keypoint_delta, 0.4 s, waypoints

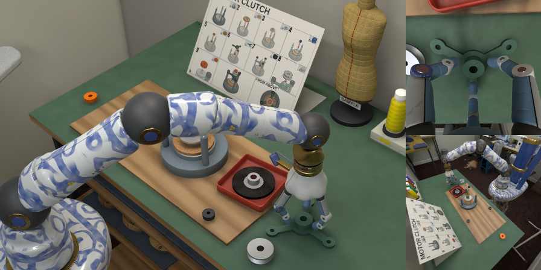R 169 1035 900, 0 100 0, 98 0 22, 55, tips 0 -36 147, 31 18 147, -31 18 146. Base. Camera 1872, -4 66 75, 100 5 0

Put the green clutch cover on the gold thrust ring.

R499511500497501500505501501t500500500i501500500m500500500 B500500500
